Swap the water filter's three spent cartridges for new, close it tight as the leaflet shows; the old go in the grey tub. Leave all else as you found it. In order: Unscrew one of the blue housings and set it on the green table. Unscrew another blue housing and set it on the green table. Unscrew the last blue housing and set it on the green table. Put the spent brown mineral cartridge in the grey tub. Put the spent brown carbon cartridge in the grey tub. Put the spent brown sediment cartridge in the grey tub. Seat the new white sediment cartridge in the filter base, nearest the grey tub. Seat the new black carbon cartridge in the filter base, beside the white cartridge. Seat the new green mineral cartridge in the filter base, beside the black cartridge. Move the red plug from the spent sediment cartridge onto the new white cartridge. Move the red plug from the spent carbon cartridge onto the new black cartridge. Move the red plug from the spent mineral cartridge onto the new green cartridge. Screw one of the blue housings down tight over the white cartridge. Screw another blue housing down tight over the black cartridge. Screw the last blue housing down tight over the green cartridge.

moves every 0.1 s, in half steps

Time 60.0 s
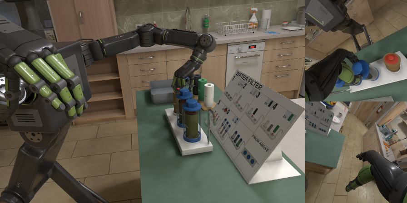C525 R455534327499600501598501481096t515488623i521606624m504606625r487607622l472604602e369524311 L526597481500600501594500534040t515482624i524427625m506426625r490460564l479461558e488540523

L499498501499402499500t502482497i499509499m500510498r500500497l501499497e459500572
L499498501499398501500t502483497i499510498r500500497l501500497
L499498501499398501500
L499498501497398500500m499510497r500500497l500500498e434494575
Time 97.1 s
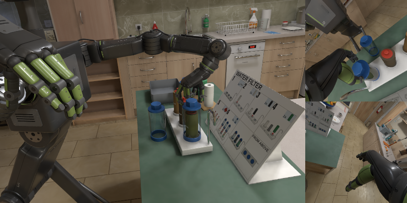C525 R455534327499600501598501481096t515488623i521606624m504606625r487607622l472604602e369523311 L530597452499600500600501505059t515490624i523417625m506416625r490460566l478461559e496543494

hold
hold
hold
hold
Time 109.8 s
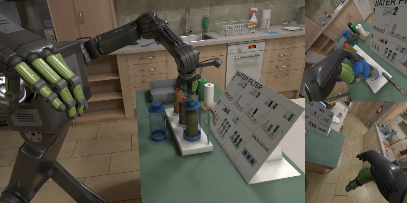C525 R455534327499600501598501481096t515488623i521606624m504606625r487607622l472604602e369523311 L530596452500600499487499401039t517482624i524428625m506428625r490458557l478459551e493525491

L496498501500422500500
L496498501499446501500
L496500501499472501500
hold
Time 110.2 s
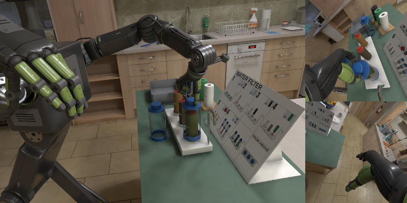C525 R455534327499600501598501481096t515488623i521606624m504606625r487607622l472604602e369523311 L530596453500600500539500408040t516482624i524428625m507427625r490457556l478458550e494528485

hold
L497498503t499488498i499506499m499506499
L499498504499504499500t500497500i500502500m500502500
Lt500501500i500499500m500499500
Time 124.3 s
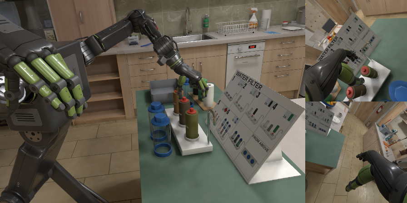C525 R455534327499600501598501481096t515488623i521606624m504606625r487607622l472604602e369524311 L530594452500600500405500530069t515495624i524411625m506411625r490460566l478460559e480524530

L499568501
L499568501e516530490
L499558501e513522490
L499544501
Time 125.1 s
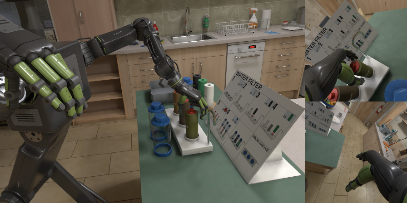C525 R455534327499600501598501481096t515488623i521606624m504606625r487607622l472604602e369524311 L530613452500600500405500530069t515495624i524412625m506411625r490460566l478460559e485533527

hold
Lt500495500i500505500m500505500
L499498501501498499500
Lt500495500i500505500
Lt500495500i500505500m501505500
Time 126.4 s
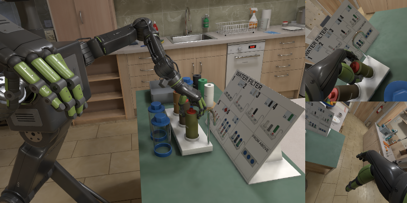C525 R455534327499600501598501480096t515488623i521606624m504606625r487607622l472604602e369524311 L530613452501600500404500528046t515484624i524424625m506423625r490460565l479460559e485533527

Lt502470493i498514497m500513497
Lr500500497
Lt502472493i498516497m500515496r500500497l500500498
Ll500500498
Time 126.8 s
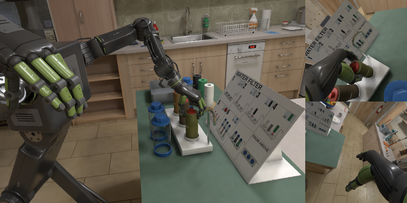C525 R455534327499600501598501480096t515488623i521606624m504606625r487607622l472604602e369524311 L530613452501600500404500528043t515482624i524425625m506424625r491460561l479460556e485533527

L499494501r500500497l501499498
L499484501r500500497l501499498
L499470501
L499454501r499499498l500500498
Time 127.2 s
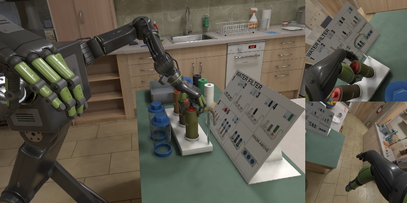C525 R455534327499600501598501481096t515488623i521606624m504606625r487607622l472604602e369524311 L530609452500600500404500528043t515483624i524425625m506424625r491460558l479459553e484531527

L497438503
L497416503e480456509
L499396501r500499499l500499499e476448507
L497384503e472448509
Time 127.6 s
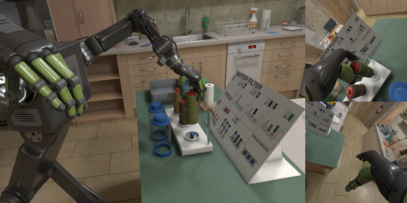C525 R455534327499600501598501481096t515488623i521606624m504606625r487607622l472604602e369524311 L530590452501600500404501528043t515483624i524425625m506424625r490459557l479459552e480523529

L496384510499498501500e470456513
L496402538499492501500t502471492r500499499l500499499e463468528
L496424572500486500500e454484547
L495458599500480500500e449508562
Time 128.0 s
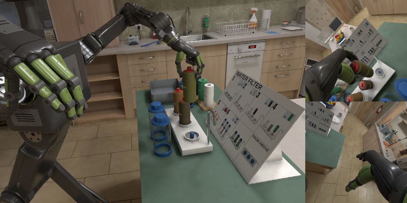C525 R455534327499600501598501481096t515488623i521606624m504606625r487607622l472604602e369524311 L529571462501600500402501521043t515483624i524425625m506424625r490458556l478458551e472516536

L493484615500476500500e447526568
L493498620500474500500e444536568
L493500620500474500500e444540562
L493498617500476500500e444544557
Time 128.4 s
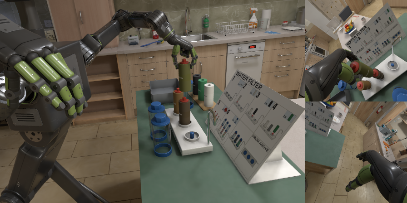C525 R455534328499600501598501480096t515488623i521606624m504606625r487607622l472604602e369524311 L528570489501600499400501501043t515483624i524425625m506424625r490458556l478458551e459523551

L495496616500476500500e445550550
L495498619501474501500e446552543
L495498619503474500500
L495498616503474500500
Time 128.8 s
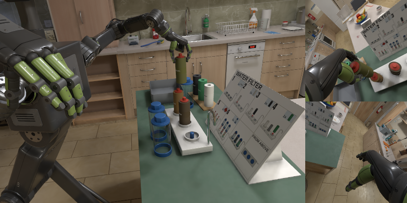C525 R455534328499600501598501481096t515488623i521606624m504606625r487607622l472604602e369524311 L527570515501600499402500482043t515483624i524425625m506424625r490458556l478458551e447535561

L495498616500474500500
L495498619500474500500
L495498619501476501500t501471493r499499500
L495496616503476500500
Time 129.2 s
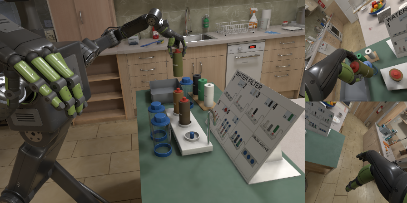C525 R455534328499600501598501480096t515488623i521606624m504606625r487607622l472604602e369524311 L526570541500600499407500464043t514483624i524425625m506424625r490458556l478458551e438546565

L495498616501474499500
L495500616500474500500
L495504613501476501500
L496526598503478500500
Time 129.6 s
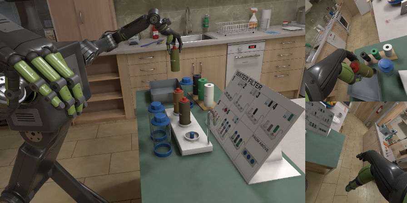C525 R455534328499600501598501480096t515488623i521606624m504606625r487607622l472604602e369524311 L524572566500600499415500447043t514483624i524425625m506424625r489457556l478458551e434551566

L497554574501482499500
L499574544501490499500
L500586517e483528500
L501588501
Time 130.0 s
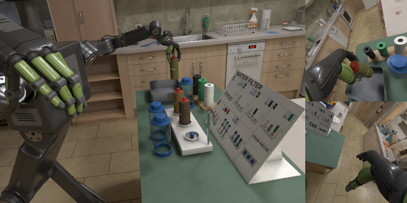C525 R455534328499600501598501480096t515488623i521606624m504606625r487607622l472604602e369524311 L524589575500600500419500442043t514483624i524425625m506424625r489457556l478458551e429556567

L501580496
L499562496500500500500
L499536499
L499514499
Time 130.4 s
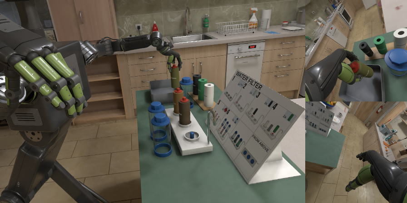C525 R455534328499600501598501481096t515488623i521606624m504606625r487607622l472604602e369524311 L524601575500600500419500442043t514483624i524425625m506424625r489457556l478458551e427558567

hold
Lt504471492
hold
hold
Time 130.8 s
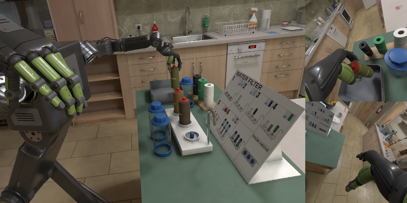C525 R455534328499600501598501481096t515488623i521606624m504606625r487607622l472604602e369524311 L524602574501600500419500442043t514483624i524425625m506424625r489457556l478458551e427558567

hold
L500496497
L501496496
hold
hold
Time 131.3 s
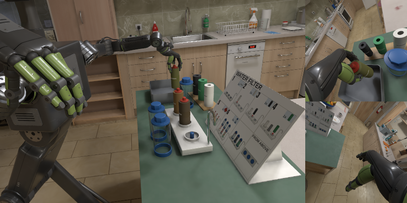C525 R455534328499600501598501481096t515488623i521606624m504606625r487607622l472604602e369524311 L524601574501600500419500442043t515483624i524425625m506424625r489457556l478458551e427558567

hold
L494506497
L489518494e490500501
L490540496e489490503
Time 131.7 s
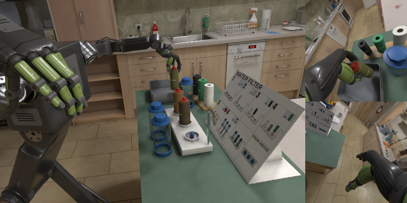C525 R455534328499600501598501481096t515488623i521606624m504606625r487607622l472604602e369524311 L523605574501600500419500442043t515483624i524425625m506424625r489457556l478458551e426558567

L497556497e499486501
L499558499e507484501
L500550497500498500500
L499536499
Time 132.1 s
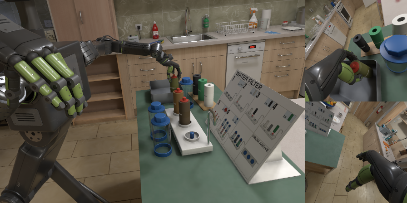C525 R455534328499600501598501481096t515488623i521606624m504606625r487607622l472604602e369524311 L522617573500600500419500441043t515483624i524425625m506424625r489457556l478458551e427555567

L500522500500500500500
L500514500
L500512497
hold
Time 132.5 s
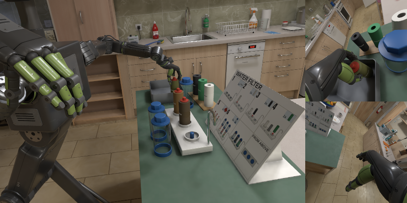C525 R455534328499600501598501480096t515488623i521606624m504606625r487607622l472604602e369524311 L523621573500600500419500442043t515483624i524425625m506424625r489457556l478458551e428554567

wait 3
L500498500
hold
hold
Lt501471493
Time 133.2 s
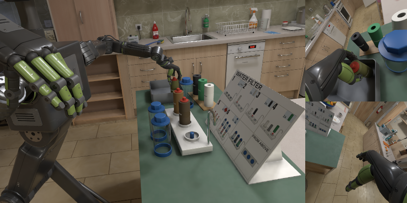C525 R455534328499600501598501481096t515488623i521606624m504606625r487607622l472604602e369524311 L523620573500600500419500442043t515483624i524425625m506424625r489457556l478458551e428554567

hold
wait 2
L500498500
Lt502479496i499511498m500510497
L499502499t500494499i500503499m500503499
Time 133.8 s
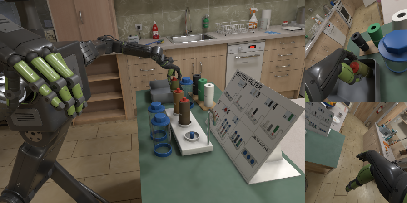C525 R455534328499600501598501481096t515488623i521606624m504606625r487607622l472604602e369524311 L523620573500600500419500442043t514483624i524425625m506424625r489457556l478458551e428554567

L499504499t500501500i500499500m500499500
Lt500503500i500496500m500497500
Lt500506500i500495500m500495500
L500502500500498500500t501514500i499485500m500485500r500502503l500500503
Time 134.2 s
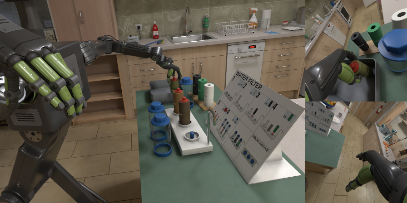C525 R455534328499600501598501480096t515488623i521606624m504606625r487607622l472604602e369524311 L522621573500600500419500441049t514486624i524423625m506422625r489457556l478458551e428554567

L500496500t501511500i500488500m500487500r500502507l500501504
L499482499t501506500i500492500m500493500r500501505l501503506
L499464499i500499500r500500503l500502503
L499440499m500502500r500500502
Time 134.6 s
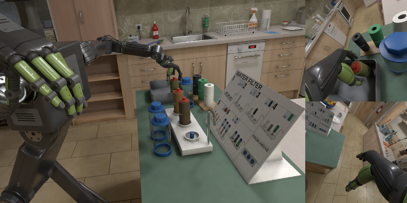C525 R455534328499600501598501481096t515488623i521606624m504606625r487607622l472604602e369524311 L522618573500600500419500441072t515497624i524410625m506409625r490459562l478460556e427555567

L500416497500502500500l500500502
L499402484501506501500r500500502
L500404463501510501500r500500502
L503436429500516500500r500500502l501500501
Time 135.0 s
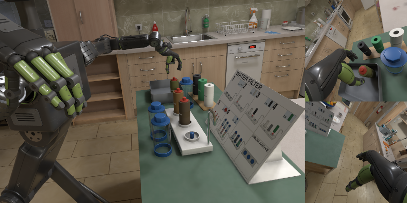C525 R455534328499600501598501481096t515488623i521606624m504606625r487607622l472604602e369524311 L522601571500600500418500443071t515496624i524410625m506411625r490459564l478460558e426555567

L505470398500522500500
L504488385500524503500r500500501
L504492383500524503500l500501501
L504494383500526500500
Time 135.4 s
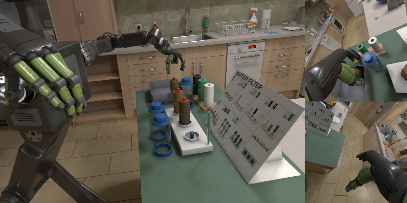C525 R455534328499600501598501480096t515488623i521606624m504606625r487607622l472604602e369524311 L523594546499600500409500459071t515496624i524411625m506411625r490459565l479460559e431552567

L504494385499526499500
L504494385499524501500
L502494384499524501500l501500500
L502494384500526500500
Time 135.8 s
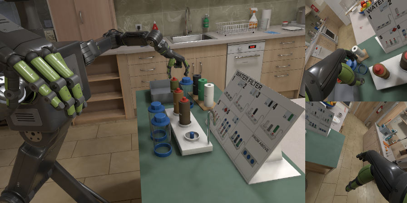C525 R455534328499600501598501480096t515488623i521606624m504606625r487607622l472604602e369524311 L524593524500600500403500475071t515496624i524411625m506411625r490459566l478461560e441547564

L504494385500526500500e561468476
L504494385500526500500
L502492390499524499500
L501494400499522501500
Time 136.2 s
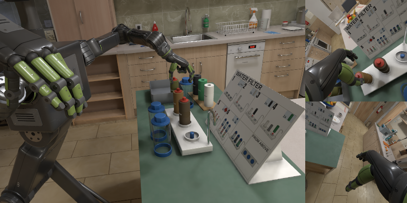C525 R455534327499600501598501480096t515488623i521606624m504606625r487607622l472604602e369524311 L525592498500600501400500494071t515496624i524411625m506411625r490459566l479461560e456541558

L501494414499520501500
L501496439500514500500e539478469
L501496465499508499500
L500496486
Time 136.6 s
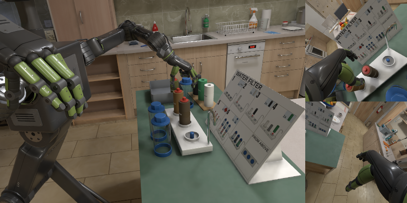C525 R455534327499600501598501480096t515488623i521606624m504606625r487607622l472604602e369524311 L526591481500600501400500508071t515496624i524411625m506411625r490459566l479461560e465536551

hold
hold
hold
hold
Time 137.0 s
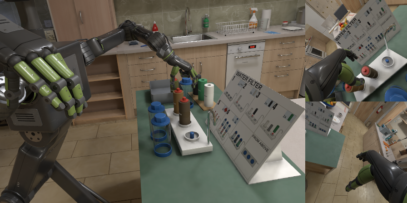C525 R455534327499600501598501481096t515488623i521606624m504606625r487607622l472604602e369524311 L526591481500600500400500508071t515496624i524411625m506411625r490459566l479461560e465536551

hold
L497500503
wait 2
L499500501t500498500i500501500m500501500
L499512501t500496500m500502500
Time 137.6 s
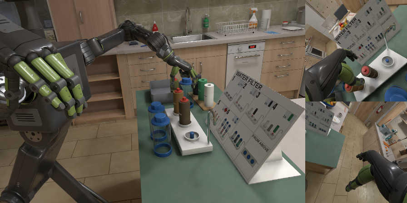C525 R455534327499600501598501481096t515488623i521606624m504606625r487607622l472604602e369524311 L526592481500600500400500508070t515496624i524411625m506411625r490459566l479461560e465537551

L499528501t500491500i500504500m500504500r500500498l500499498
L501550501t500500501i500501500m500500501r500500501l500499500
L501566501t500502500m500499500r500500501l500500501
L500568500
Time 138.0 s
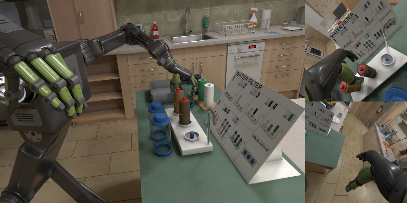C525 R455534327499600501598501480096t515488623i521606624m504606625r487607622l472604602e369524311 L526602481500600500400500508066t515493625i524413625m506412626r490459566l479460559e466540551

L500558500i500499500
L500544500
L499530501
L499516501
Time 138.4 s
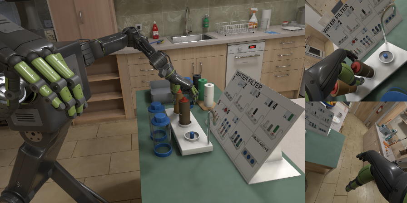C525 R455534327499600501598501481096t515488623i521606624m504606625r487607622l472604602e369524311 L526613481500600500400500508068t515494624i524412626m506412625r490459566l479461560e468544550

L497504500
hold
hold
Lt500495500i500504500m500505500
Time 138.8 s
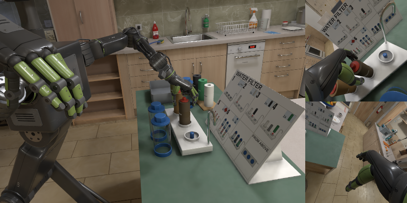C525 R455534327499600501598501481096t515488623i521606624m504606625r487607622l472604602e369524311 L526613481500600500400500508068t515494624i524412626m506412625r490459566l479461560e468544550

hold
Lt500495500i500505500m500505500
Lt500495500i500505500m500505500
L499498501500498500500t500496500i500505500m500505500
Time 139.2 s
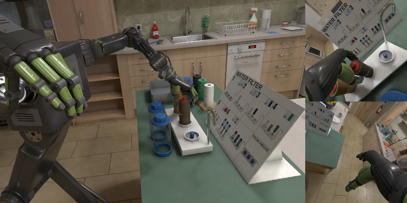C525 R455534327499600501598501481096t515488623i521606624m504606625r487607622l472604602e369524311 L526613481500600500400500508057t515489624i524417626m506417625r490459566l479461560e468544550

Lt500496500i500505500m500505500
Lt500496500i500505500m500505500
L499498501t500496500i500505500m500505500
Lt500496500i500505500m500505500
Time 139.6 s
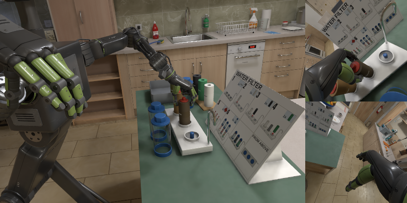C525 R455534327499600501598501480096t515488623i521606624m504606625r487607622l472604602e369524311 L526613481500600500400500507047t515485624i524423626m506423625r490459566l479461560e468544550

Lt500494500i500503500m500502500r500500499l500500499
L499498501t501483497i499507499m500506498r500500497l501500497
L499498501500498500500t502472494i499512498m500511497e501492499
Lt502471493i499514497m500512496r500500497
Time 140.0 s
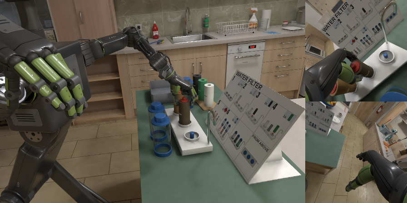C525 R455534327499600501598501481096t515488623i521606624m504606625r487607622l472604602e369524311 L526613481500600500400500506044t515483624i524423626m506424625r490460564l479461557e468544549

Lt502470492i498517496m500515495r500500497l501500497
hold
Lm500515496r500500497
L500494500t504470492r500500497l500500498
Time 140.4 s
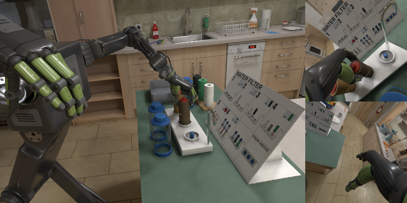C525 R455534327499600501598501481096t515488623i521606624m504606625r487607622l472604602e369524311 L526613481500600500400500506043t514483624i524424625m506425625r490460561l479461555e468543549

L500484500
L499470501r500499497l500499498
L497454503
L496436501
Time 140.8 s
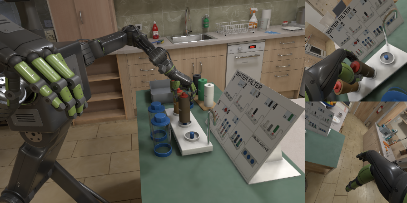C525 R455534327499600501598501481096t515488623i521606624m504606625r487607622l472604602e369524311 L526606481500600500400500506043t515483624i524424625m506425625r490459558l479460553e467542550

L497412500r500499498l500499499
L499394501e489464503
L499384501e490458499
L499384510r500499499l500499499e487464501
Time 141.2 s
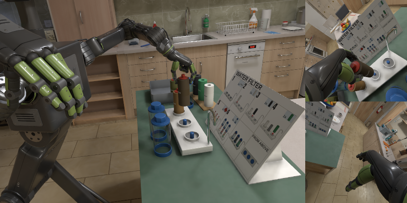C525 R455534327499600501598501480096t515488623i521606624m504606625r487607622l472604602e369524311 L526583481500600500400500506043t515483624i524424625m506425625r490458556l478459552e464535551

L496402541500492500500e472482517
L495428576500484500500e456500530
L495462605500480500500e445520538
L493486617500476500500
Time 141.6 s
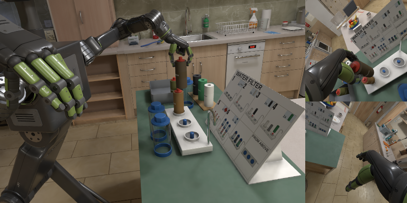C525 R455534327499600501598501481096t515488623i521606624m504606625r487607622l472604602e369524311 L525570499500600500400500494043t515483624i524424625m506425625r490458556l478458551e456534557

L495498622500474500500
L496500620500476500500
L495498619500476500500
L495498619500476500500
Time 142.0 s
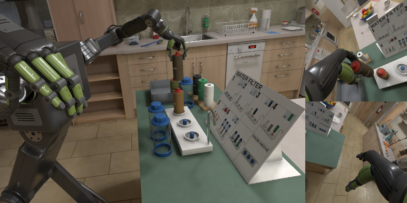C525 R455534328499600501598501481096t515488623i521606624m504606625r487607622l472604602e369524311 L524570525500600499403500475043t515483624i524424625m506425625r490458556l478458551e443543564

L495498619503476500500
L495498619503474500500
L495498616500474500500
L496498617500476500500
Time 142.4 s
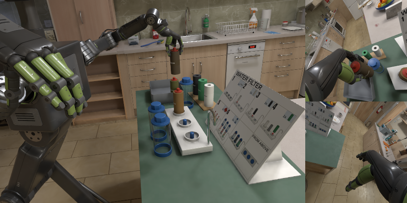C525 R455534328499600501598501481096t515488623i521606624m504606625r487607622l472604602e369524311 L523570552500600499410500457043t515483624i524424625m506425625r490458556l478458551e434549566

L496496617501476499500
L495496619501476499500e489512500
L493498617501476501500e496508499
L495502613501476501500e500502497
